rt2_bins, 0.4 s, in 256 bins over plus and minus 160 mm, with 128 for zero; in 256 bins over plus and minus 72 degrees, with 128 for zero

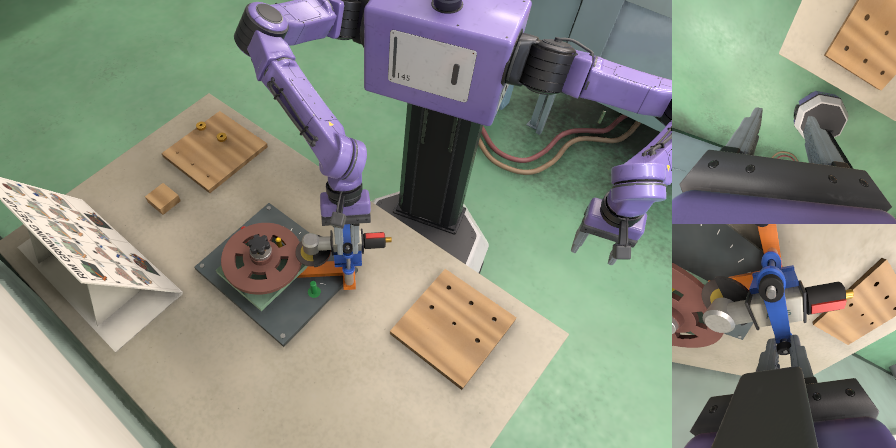R 578 -1 1001, 27 15 -95, -48 88 0, 20. L 401 451 1021, 0 0 -100, 1 -100 0, 59. Base. Camera 1121 276 1965, -50 -28 -82, -43 90 -4

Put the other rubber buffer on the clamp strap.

0 128 128 128 115 151 127 209 128 128 128 128 128 128 94 128 128 128
